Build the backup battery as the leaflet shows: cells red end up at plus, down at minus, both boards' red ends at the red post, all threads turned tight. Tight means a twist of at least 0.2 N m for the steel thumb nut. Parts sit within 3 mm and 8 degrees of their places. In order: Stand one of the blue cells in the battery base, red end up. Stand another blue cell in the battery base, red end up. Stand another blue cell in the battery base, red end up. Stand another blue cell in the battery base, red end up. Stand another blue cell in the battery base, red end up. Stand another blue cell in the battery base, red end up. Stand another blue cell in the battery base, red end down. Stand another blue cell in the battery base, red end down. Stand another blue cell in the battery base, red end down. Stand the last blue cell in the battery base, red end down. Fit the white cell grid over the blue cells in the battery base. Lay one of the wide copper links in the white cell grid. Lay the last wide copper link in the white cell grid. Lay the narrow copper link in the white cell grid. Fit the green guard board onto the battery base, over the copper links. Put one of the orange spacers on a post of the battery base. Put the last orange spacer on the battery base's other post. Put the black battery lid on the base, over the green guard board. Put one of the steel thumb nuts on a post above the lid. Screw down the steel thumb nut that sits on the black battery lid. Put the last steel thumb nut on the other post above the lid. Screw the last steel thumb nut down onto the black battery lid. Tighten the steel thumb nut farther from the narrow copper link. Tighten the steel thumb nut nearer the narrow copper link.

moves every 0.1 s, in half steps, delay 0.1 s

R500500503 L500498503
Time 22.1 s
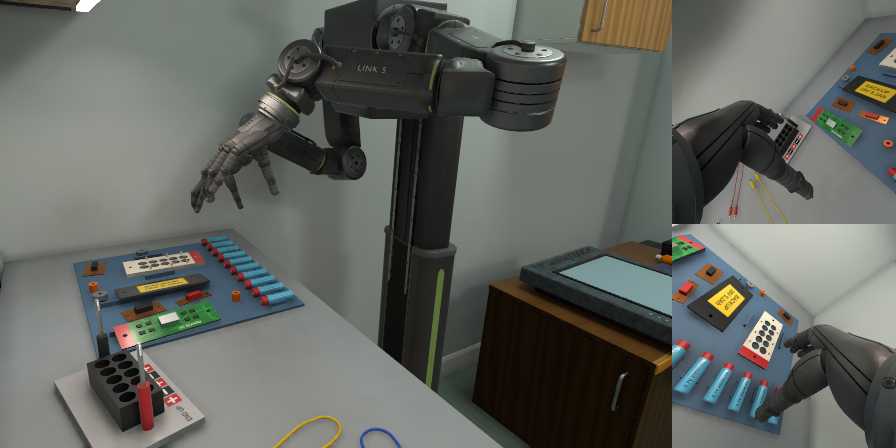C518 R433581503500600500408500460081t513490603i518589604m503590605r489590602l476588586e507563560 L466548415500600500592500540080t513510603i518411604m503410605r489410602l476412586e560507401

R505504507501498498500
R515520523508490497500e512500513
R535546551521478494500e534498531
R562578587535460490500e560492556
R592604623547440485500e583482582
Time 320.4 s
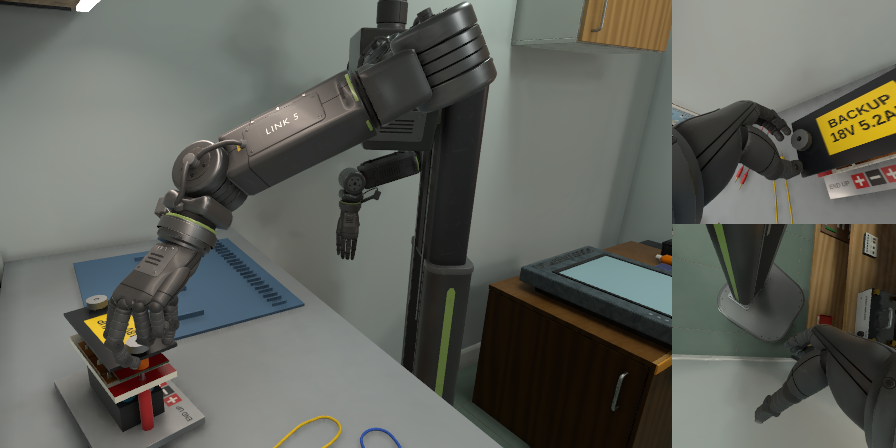C518 R515626572501580560495560420081t513490603i518589604m503590605r489590602l476588586e579548580 L452579358501600498550501587035t512485604i520437605m506437605r492466555l482467550e530500381

L455500546
L439500537i500503500
L442500506i501507500
L453498475i500504500
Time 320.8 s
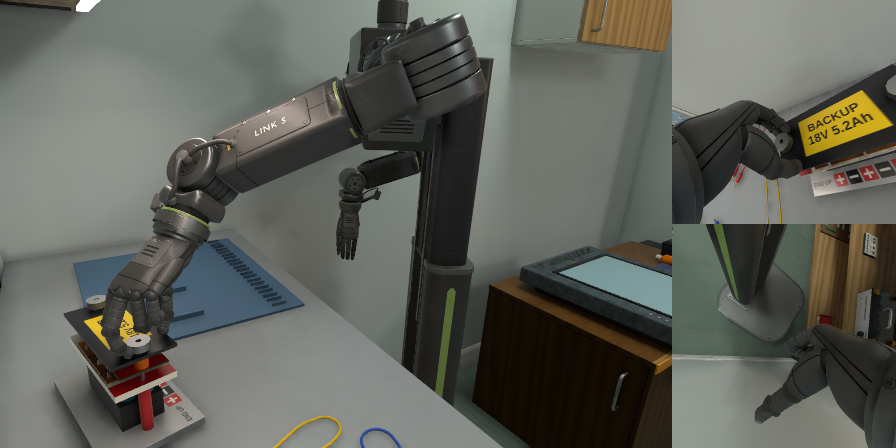C518 R515626572501580560495560420081t513490603i518589604m503590605r489590602l476588586e579548580 L446579363501600498550501587038t512485604i520435605m505432606r492466555l482467550e527503381

L487498454i500501500
L516498453
L542498460i500499500
L552496473
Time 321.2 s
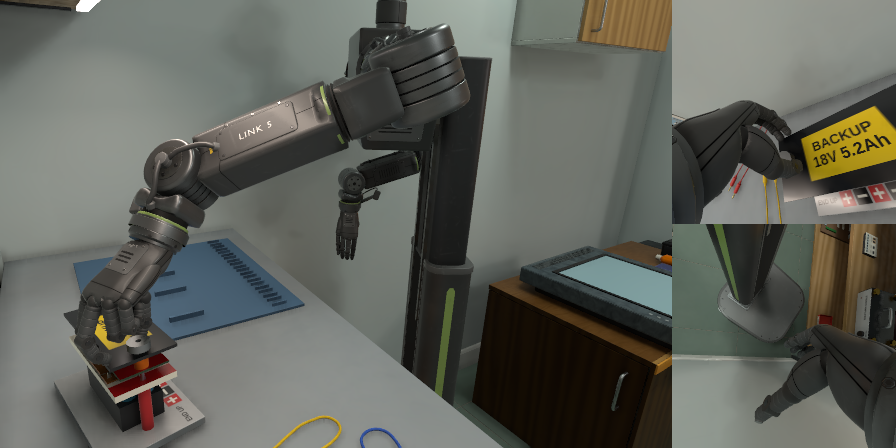C518 R515626573501580560495560420081t513490603i518589604m503590605r489590602l476588586e579548580 L444579358501600498550501586036t515486605i520437605m506437605r492466555l482467550e524505381

L558498500
L552498529t493494499
L522500548
L485500551t499499500
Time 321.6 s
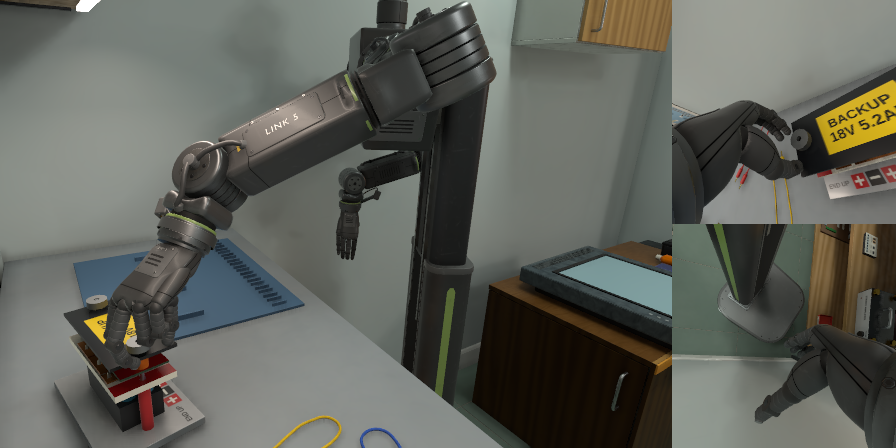C518 R515626573501580560495560420081t513490603i518589604m503590605r489590602l476588586e579548580 L451579357501600498550501587036t513486605i520437605m506437605r492466555l482467550e530500381

L455500546t501500500
L439500537
L439500506i501507499
L453500475
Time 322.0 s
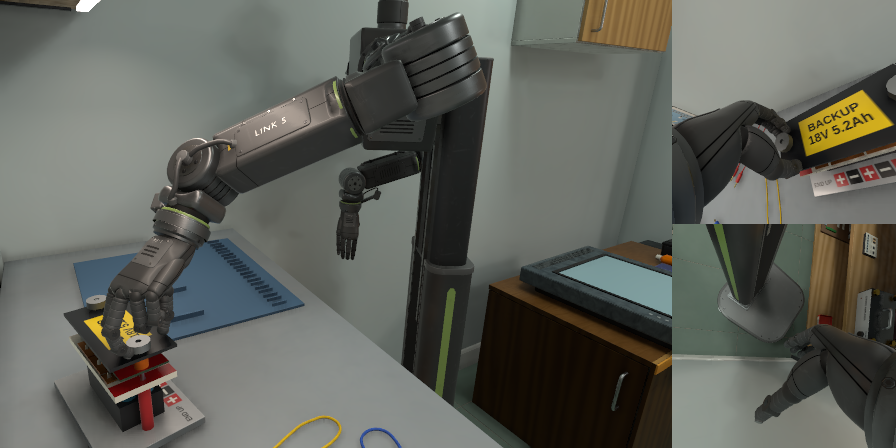C518 R515626572501580560495560420081t513490603i518589604m503590605r489590602l476588586e579548580 L447579363501600498550501587038t512484604i520435605m505432606r492466555l482467550e527502381

L485498456i500501500
L518498455
L542496460
L553496472
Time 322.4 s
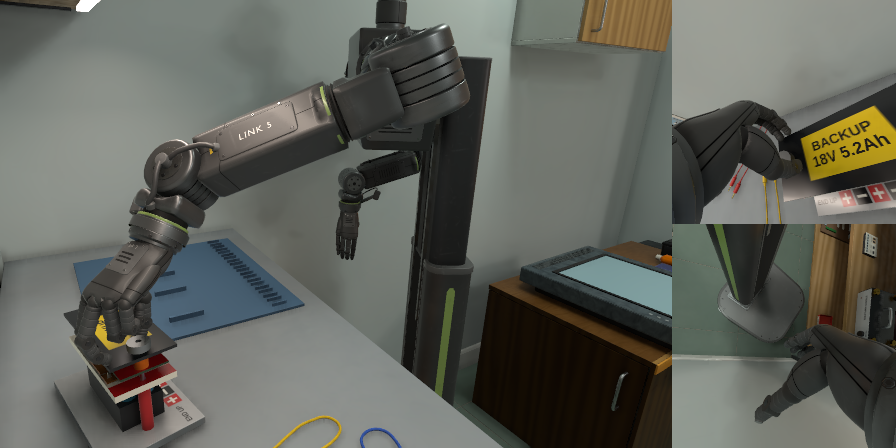C518 R515626573501580560495560420081t513490603i518589604m503590605r489590602l476588586e579548580 L444579358501600498550501586036t515486604i520437605m506437605r492466555l482467550e524505381

L558498500t495498500
L552498529t493494500
L519500548
L487500549t500499500
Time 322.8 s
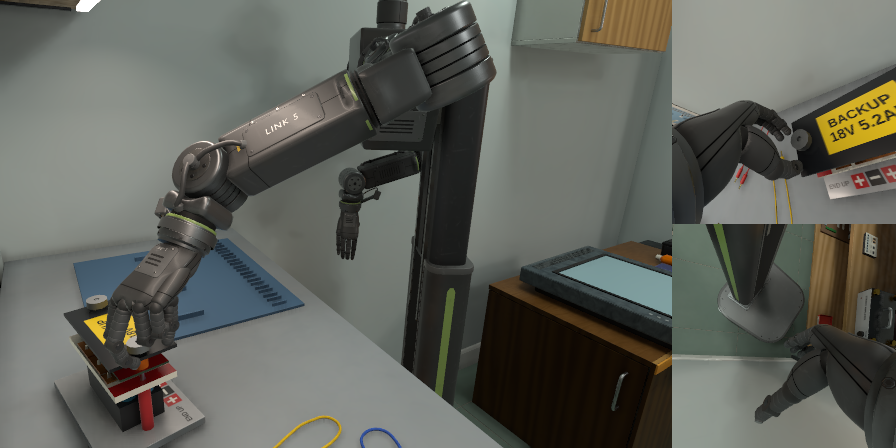C518 R515626572501580560495560420081t513490603i518589604m503590605r489590602l476588586e579548580 L452579358501600498550502587035t512485605i520437605m506437605r492466555l482467550e530500381

L474500536
L478500523
hold
Li500507499m500501500
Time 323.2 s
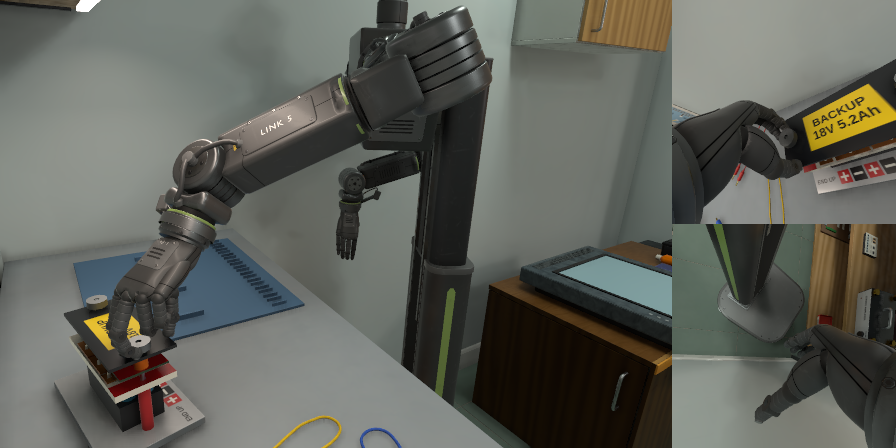C518 R515626572501580560495560420081t513490603i518589604m503590605r489590602l476588586e579548580 L450579362501600498550502587038t512484605i520431606m505436605r492466555l482467550e529501381

Li500508499
Li500509499m500503500
Li500510499m500504499
Li499510499m501505499
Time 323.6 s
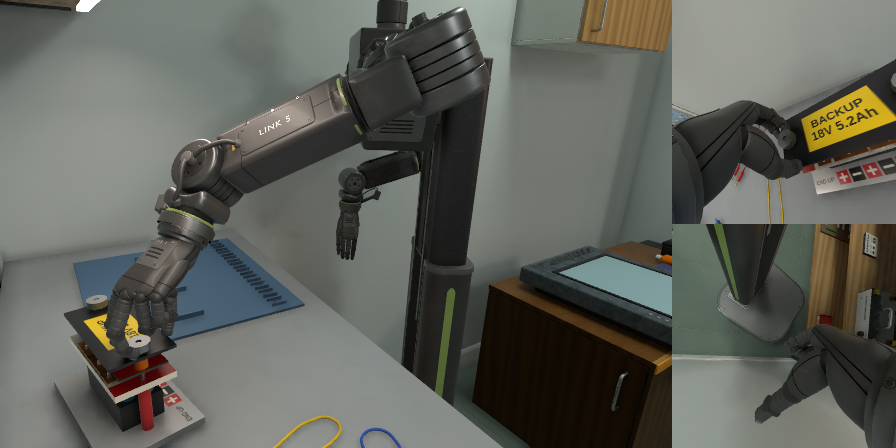C518 R515626572501580560495560420081t513490603i518589604m503590605r489590602l476588586e579548580 L449579362501600498550502587039t513484604i520432605m505434606r492466555l482467550e529501381

L497498510i499511499
L482500518m501506499
L464500524i499511499
L453500502m500508499
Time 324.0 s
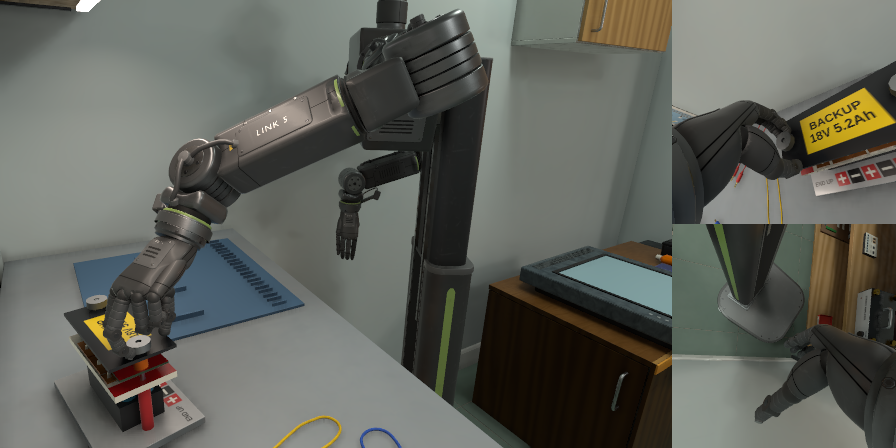C518 R515626572501580560495560420081t513490603i518589604m503590605r489590602l476588586e579548580 L449579362501600498550502587038t513484604i521435605m505433606r492466555l482467550e528502381

L458498472i499504499
L485498453i500495501m500507499
L518498452i500493501m500499500
L542498460m500496501
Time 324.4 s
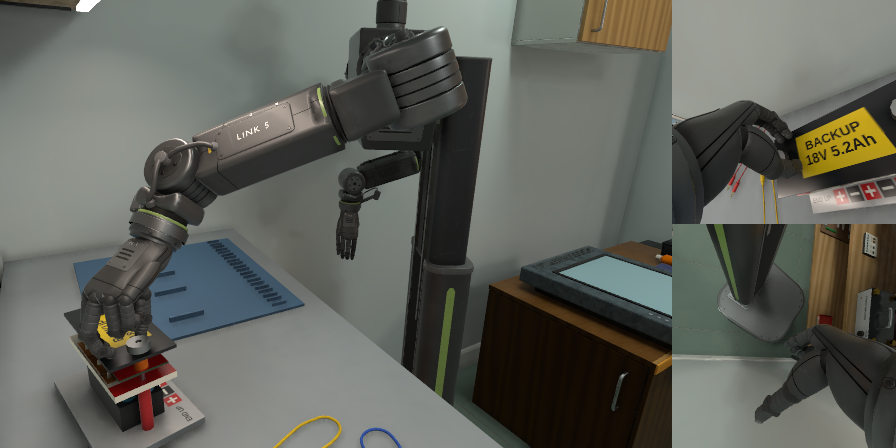C518 R515626573501580560495560420081t513490603i518589604m503590605r489590602l476588586e579548580 L442579360501600498550501587030t513484605i519443604m505441605r492466555l482467550e524506381

L553496472i500497500
L558496500t495497500
L552498529t493494499m500499500
L519500548
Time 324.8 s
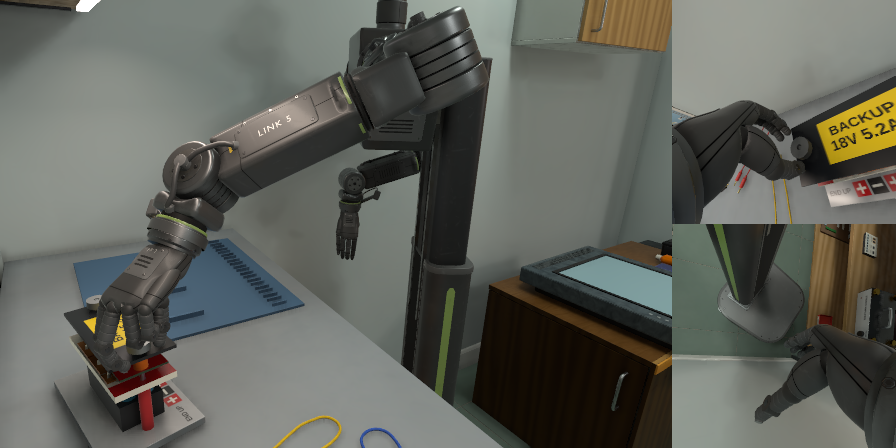C518 R515626573501580560495560420081t513490603i518589604m503590605r489590602l476588586e579548580 L450579356501600498550501587037t513486605i520437605m505437606r492466555l482467550e528501381

L483500551t500499500
L454500548
L439500537i501502500
L442500506i501506500
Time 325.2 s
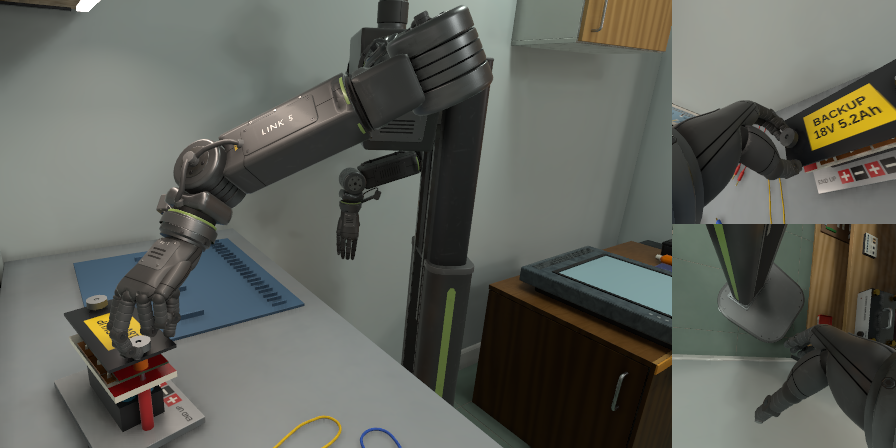C518 R515626572501580560495560420081t513490603i518589604m503590605r489590602l476588586e579548580 L449579362501600498550502587039t512485605i519432606m505434606r492466555l482467550e529501381

L454498474i501504500
L487498454i500501500m500504499
L518498455m500501500
L541498461
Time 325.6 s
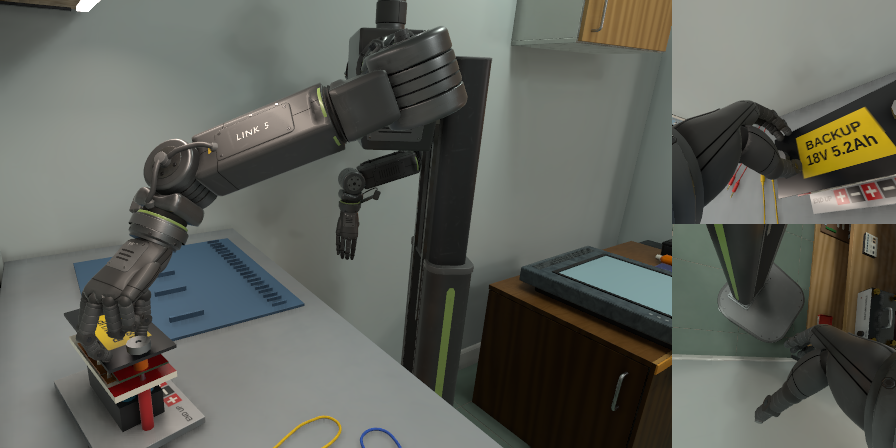C518 R515626573501580560495560420081t513490603i518589604m503590605r489590602l476588586e579548580 L442579359501600498550501587035t512485605i520437606m505437605r492466555l482467550e524506381

L552496473
L558498500
L552498529t493494499
L521500547
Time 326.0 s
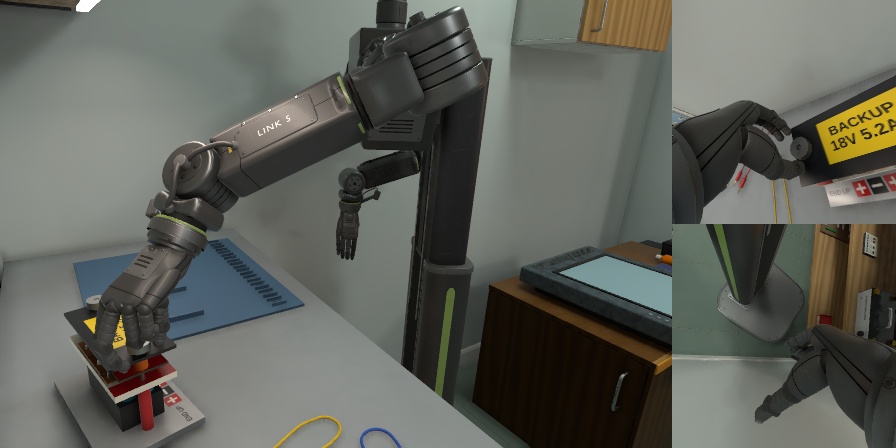C518 R515626573501580560495560420081t513490603i518589604m503590605r489590602l476588586e579548580 L450579356501600498550501587037t513486605i520437606m505437606r492466555l482467550e528501381

L484500549t499499500
L455500546t501500500
L441500539
L441500507i501506499
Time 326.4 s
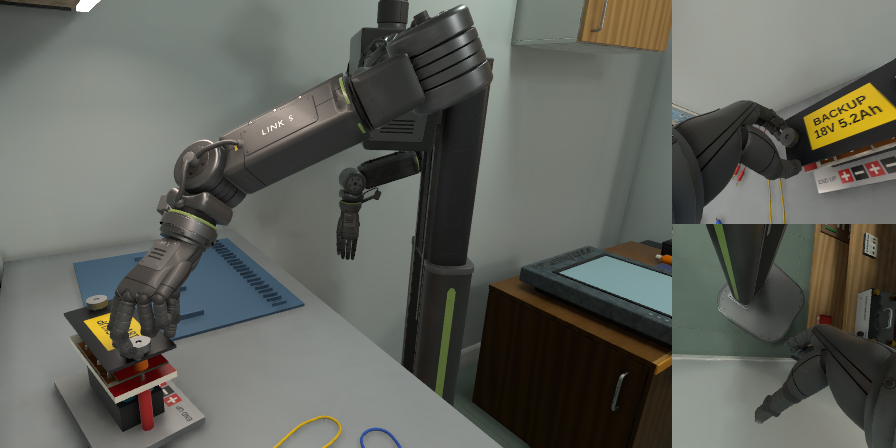C518 R515626572501580560495560420081t513490603i518589604m503590605r489590602l476588586e579548580 L449579362501600498550502587038t512484604i520432606m505434606r492466555l482467550e529501381

L453500475i500504499
L485498456i500501500m500504499
L516498453t500501500i500499500m500501499
L542496460
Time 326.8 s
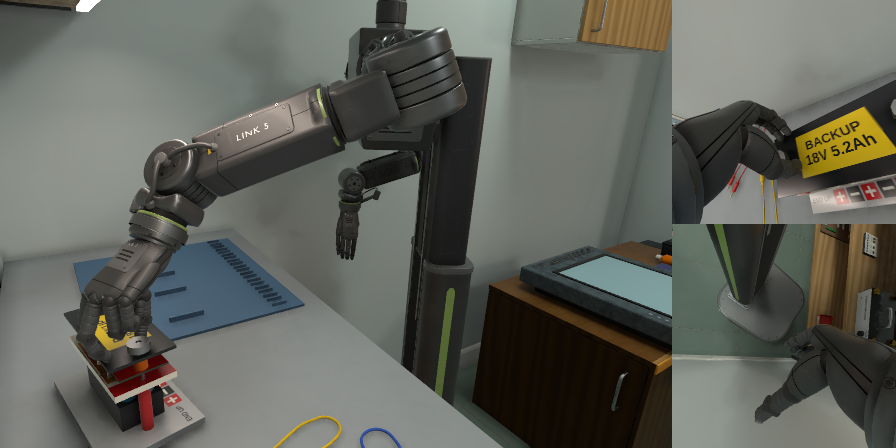C518 R515626573501580560495560420081t513490603i518589604m503590605r489590602l476588586e579548580 L442580359501600498550501587034t512484604i520437605m505437605r492466555l482467550e524506381

L553496472m500499500
L558498500
L552498529t493494499
L519500548t497496500
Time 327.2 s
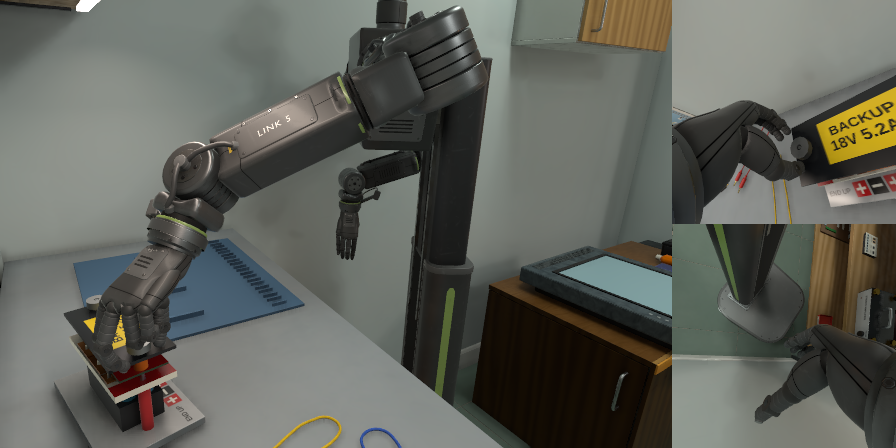C518 R515626573501580560495560420081t513490603i518589604m503590605r489590602l476588586e579548580 L450579356501600498550501587037t513487604i520436605m505437605r492466555l482467550e528501381

L485500551t500499500
L455500546
L439500537
L441500507i501507500
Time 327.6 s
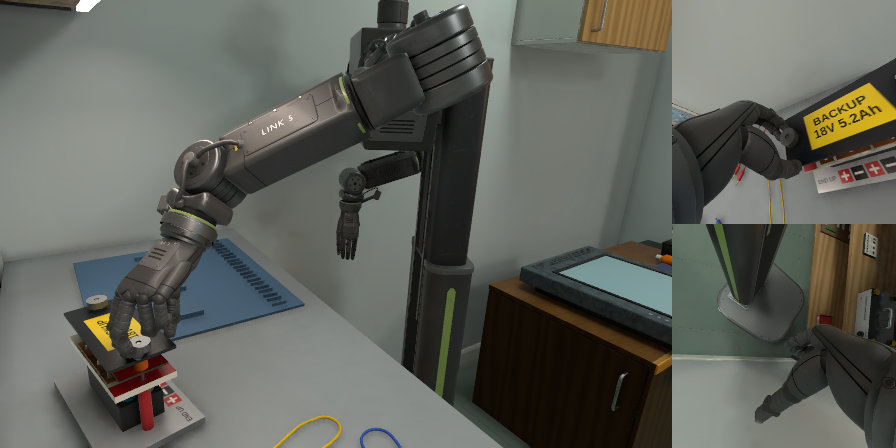C518 R515626572501580560495560420081t513490603i518589604m503590605r489590602l476588586e579548580 L449580362501600498550502587039t512485604i520432605m505434605r492466555l482467550e529501381

L453498475m501505499
L485498456i500501500
L516498453m500501500
L542498460
